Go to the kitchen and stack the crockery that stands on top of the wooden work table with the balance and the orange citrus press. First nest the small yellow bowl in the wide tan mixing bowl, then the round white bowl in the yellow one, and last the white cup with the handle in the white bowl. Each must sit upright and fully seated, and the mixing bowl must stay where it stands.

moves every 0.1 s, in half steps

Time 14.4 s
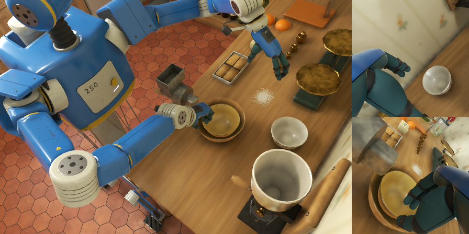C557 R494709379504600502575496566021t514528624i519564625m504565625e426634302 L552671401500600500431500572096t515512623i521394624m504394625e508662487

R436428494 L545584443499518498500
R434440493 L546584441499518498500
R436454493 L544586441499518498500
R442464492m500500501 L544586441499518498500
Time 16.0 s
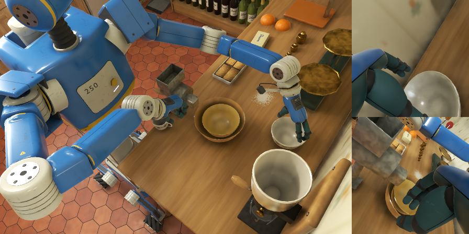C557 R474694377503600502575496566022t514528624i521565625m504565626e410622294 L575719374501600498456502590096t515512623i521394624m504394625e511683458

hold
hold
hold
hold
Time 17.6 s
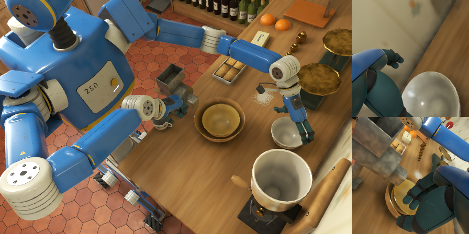C557 R474694377503600502575496566022t514528624i521565625m504565626e410622294 L575718374501600498456503590096t515535608i521373610m504373611e510683458

hold
Lt500501499
L498500501t500497503i500502501m500501501
L502510504t500494505i500507504m500504502
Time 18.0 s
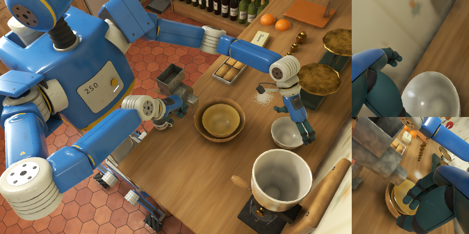C557 R474694377503600502575496566022t514528624i521565625m504565626e410622294 L575719374501600498456503590096t515535608i521371608m504370609e510683458

L505522504t500497503i500504503m500504503
L505532504t500494504i500505503m500503501
L502536504t500502499i500498500m500500501
L499534503t500499501i500501501m500501501
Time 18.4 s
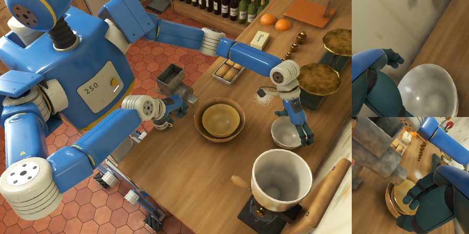C557 R474694377503600502575496566022t514528624i521565625m504565626e410622294 L576726375501600498456502590096t515531611i521375611m504373611e510685457

L498526501500500500500t500503498i500499500m500499501
L498520501t500501499m500500501
L498512501t500501500
L496504500
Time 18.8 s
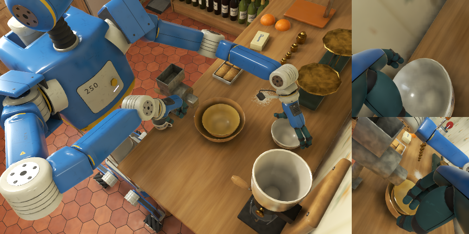C557 R474694377503600502575496566022t514528624i521565625m504565626e410622294 L576730375501600498456502590096t515532610i521375611m504373612e509686457

hold
hold
L497496499
Lt500499501i500502502m500503502
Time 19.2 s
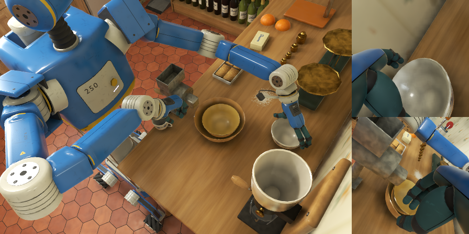C557 R474694377503600502575496566022t514528624i521565625m504565626e410622294 L576730375501600498456502590096t515532611i521375611m504373612e509687457

Lt500495504i500505504m500506504
Li500505504
Li500506504m500505504
Lt500498501i500505504m500504504
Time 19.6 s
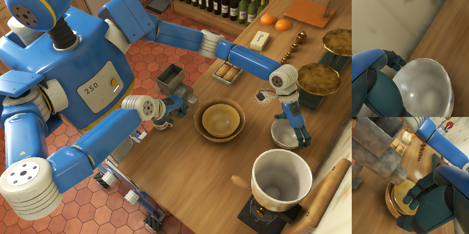C557 R474694377503600502575496566022t514528624i521565625m504565626e410622294 L576730375501600498456502590096t515527615i521381616m504380617e509687457

Li500505503m500505503
Lt500498501i500505504m500506504
Lt500497502i500505503m500501500
Lt500496502i500506503
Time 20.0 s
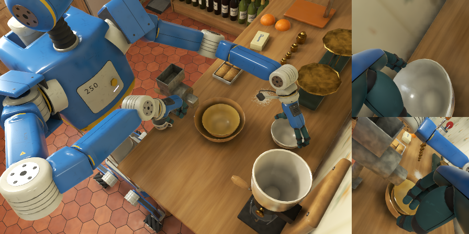C557 R474694377503600502575496566022t514528624i521565625m504565626e410622294 L576730375501600498456502590096t515525616i521386620m504384620e509687457

Lt500495503i500502501
Lt500496502i500505502m500503501
Lt500491503i500510503m500506502
Lt501484505i500515505m500508503
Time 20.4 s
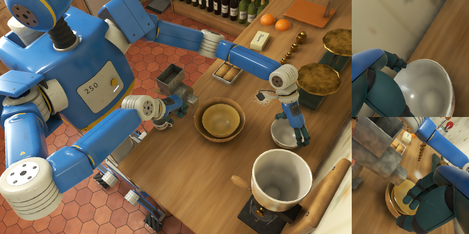C557 R474694377503600502575496566022t514528624i521565625m504565626e410622294 L576730375501600498456502590096t515522617i521387620m504385620e509687457

L494488501t501484505
L490476503t501483505i499515505m500507502
L482458505500504500500
L472442507500508500500t499484505
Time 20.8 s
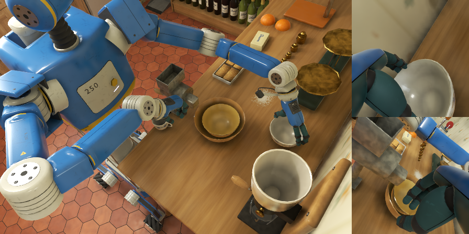C557 R474694377503600502575496566022t514528624i521565625m504565626e410622294 L574725376501600498458502591096t517521618i521387620m504385620e509686458

L455428514500512500500
L439422518500514500500
L421424522500518500500
L407434525500520500500
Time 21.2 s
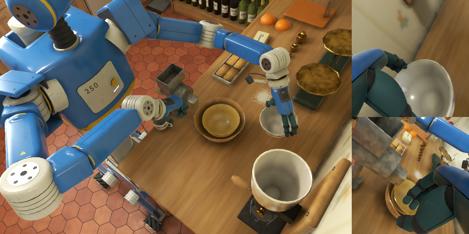C557 R474694377503600502575496566022t514528624i521565625m504565626e410622294 L562712380501600498467502594096t516522618i521388621m504385620e509683467

L398446530500520500500
L390456531501520502500
L390466531501520502500
L391474529499520503500
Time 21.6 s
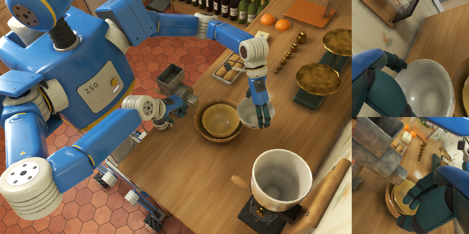C557 R474694377503600502575496566022t514528624i521565625m504565626e410622294 L542705386501600498480502598096t516522618i521388621m504385620e505682479

L399482527499518503500t498484505i500516505
L409486524501516502500
L421490520500514500500
L429494516500512500500
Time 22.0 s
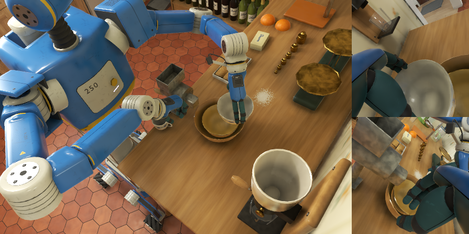C557 R474694377503600502575496566022t514528624i521565625m504565626e410622294 L525703390501600498491502600096t515522618i521388621m504386620e500682488

L439496513501510502500
L450498512501508502500
L462500508500506500500
L473502505500506500500
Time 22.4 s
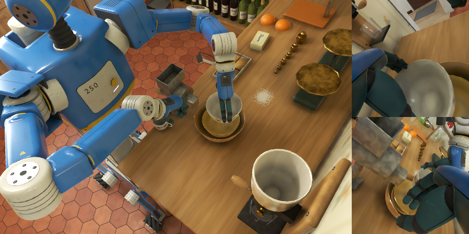C557 R474694377503600502575496566022t514528624i521565625m504565626e410622294 L517704393500600498496502600096t515522618i521388621m504386620e497682492

L483502502
hold
hold
hold
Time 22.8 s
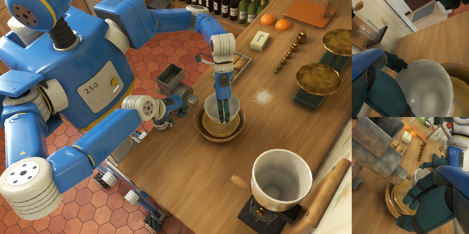C557 R474694377503600502575496566022t514528624i521565625m504565626e410622294 L515704393500600498497502600096t515522618i521388621m504386620e497683493

L496508500
L494522501
L494538501
L493546499t500484505
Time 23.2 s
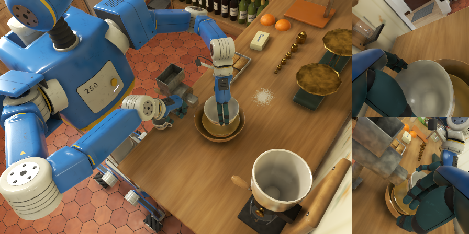C557 R474694377503600502575496566022t514528624i521565625m504565626e410622294 L515710393500600498497502600096t515522618i521388621m504386620e495684493

L493550499
L493550499
L494544501
L496538500
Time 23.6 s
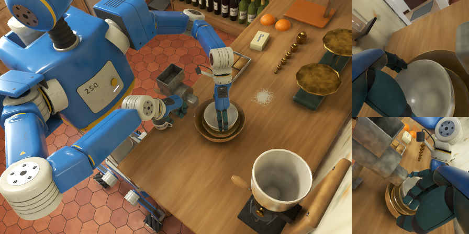C557 R474694377503600502575496566022t514528624i521565625m504565626e410622294 L514720393500600498497502600096t515522618i521388621m504386620e492689494

L496530500
L497524499
L497516499
L497510499
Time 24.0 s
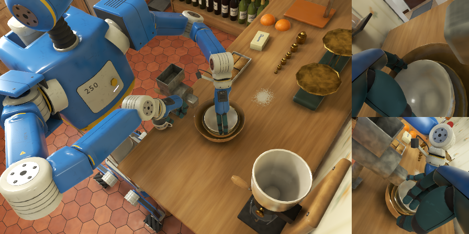C557 R474694377503600502575496566022t514528624i521565625m504565626e410622294 L514726393500600498497502600096t515522618i521388621m504386620e490691494

L496504500
hold
hold
Lt501484505i499516505
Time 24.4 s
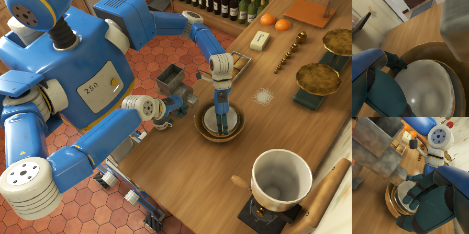C557 R474694377503600502575496566022t514528624i521565625m504565626e410622294 L514726393500600498497502600096t515522618i521388621m504386620e489691494

hold
L497496499t498492503i499508503m500503501
Lt499500500i501500500m500499500
Lt499502499i500498499m500498499
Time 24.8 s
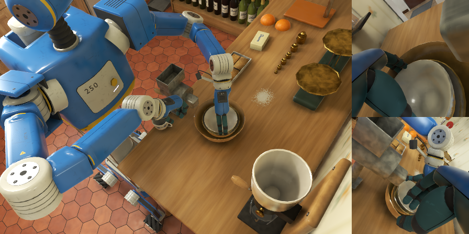C557 R474694377503600502575496566022t514528624i521565625m504565626e410622294 L514727393500600498497502600096t515523617i521387620m504384620e489691494

Lt505504497i500496497m500496496
Lt500508495i500489491m500492493
Lt498507494i500490492
Lt498504497m500495497
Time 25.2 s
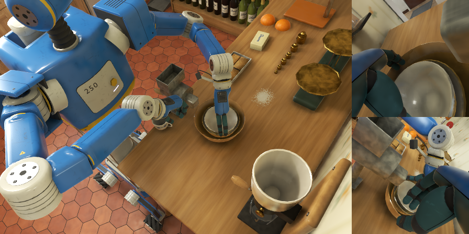C557 R474694377503600502575496566022t514528624i521565625m504565626e410622294 L514726393500600498497502600096t515531612i521377613m504377614e489691494

hold
hold
hold
R488510504502496499500t502499500i501502500m500502500 L498482501
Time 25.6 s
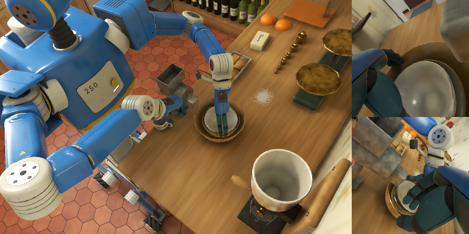C557 R474694377503600502575496566022t514528624i521565625m504565626e410622294 L514726393500600498497502600096t515531612i521376612m504376614e489691494

R480524510502490499500e503514496 L498464501
R472540519503484496500i500502500e506526495 L499444498
R466548526504480495500t500499500 L502432495
R455558534506476495500 L513420486
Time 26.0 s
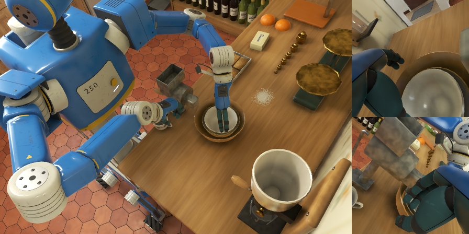C557 R470701381505600505568493573025t515527624i521567625m504567626e411627293 L515717392500600498497502600096t515531612i521376612m504376614e493688494

R448562538509474495500 L525416478
R442558536509474495500 L535422471
R441550530507476496500 L537432467
R442538523506478495500 L537446467
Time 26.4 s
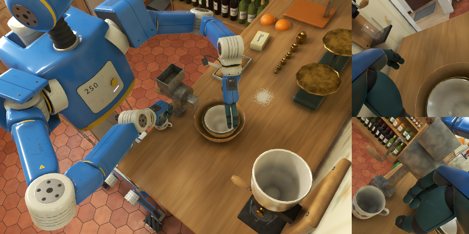C557 R458714388506599511553487584025t515527624i521567625m504567626e412639291 L522702387500600498497502600096t515531612i521376612m504376614e501682486

R446534517505480497500 L535454471
R456530511505484497500e496514497 L529466474
R466526508504488498500e506498504 L525472478
R479522506504492498500 L520482483
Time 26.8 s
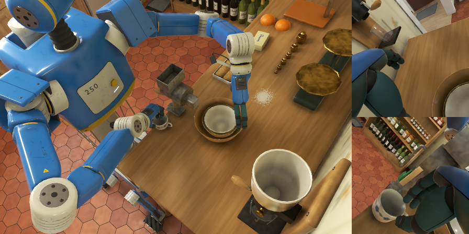C557 R451720391507599515544483588025t515527624i521567625m504567626e411643291 L528695382500600498497502600096t515531612i521376612m504376614e506680479

R487516505502492499500 L516484487
hold
hold
R496498500
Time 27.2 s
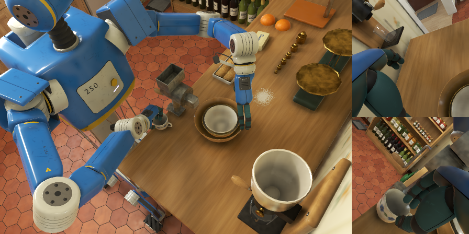C557 R450722391507599516542483589025t515527624i521567625m504567626e412643291 L530695380500600498497502600096t515531612i521376612m504376614e508679477

hold
hold
R494506505
R489518510501502502500
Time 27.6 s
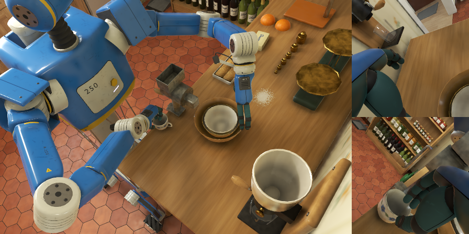C557 R449723392507599516542483589025t515527624i521567625m504567626e412644291 L530695380500600498497502600096t515531612i521376612m504376614e508679477

R488530511
R490536507
R494534505
R497530504
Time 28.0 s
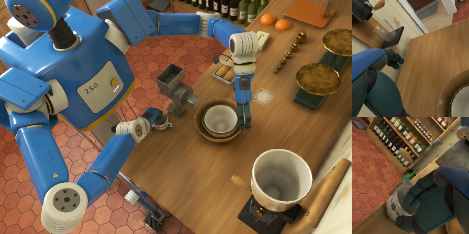C557 R448729393506599516543483589025t515527624i521567625m504567626e412653291 L530695380500600498497502600096t515531612i521376612m504376614e508679477

R499522503
R498516501
R498508501
L497496499
